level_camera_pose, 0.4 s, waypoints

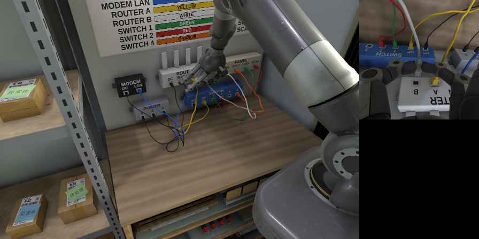R 110 490 951, -16 96 25, -91 -5 -40, 7, tips 0 -17 157, 30 124 158, 0 13 160, -30 123 158. Base. Camera 711, -2 59 81, 100 4 0
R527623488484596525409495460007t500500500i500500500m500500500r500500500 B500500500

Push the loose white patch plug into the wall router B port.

R526624492484595525409495459000t500518488i500502498m500470478r500503497
